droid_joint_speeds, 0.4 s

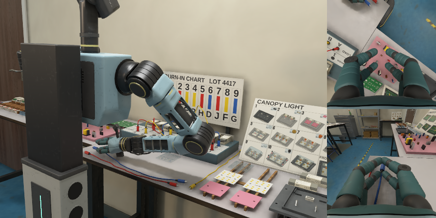R joints 36 33 -96 110 127 -9 -6, 221 141 44, -10 97 -22, 99 10 0, 0, tips 19 -4 132, 19 6 133, -19 8 133, -19 -8 133. L joints 118 84 -108 115 108 -102 -22, 357 349 233, -18 -12 -98, -57 82 0, 16, tips 19 16 131, 19 -16 131, -19 -16 131, -19 16 131. Torso joints 701. Base. Camera -661 -820 504, 80 56 -22, 58 -81 3

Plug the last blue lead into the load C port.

[1.49, -0.15, -0.55, 0.12, 0.11, -0.40, 0.85, 1.00, 0.000, 0.008, -0.005, 0.000, -0.011, -0.011, 0.000, -0.012, -0.010, 0.000, 0.012, -0.010, 0.00, 0.00, 0.00, 0.00, 0.00, 0.00, 0.00, 0.86, 0.000, 0.000, 0.000, 0.000, 0.000, 0.000, 0.000, 0.000, 0.000, 0.000, 0.000, 0.000, 0.000, 0.000, 0.000, 0.000]
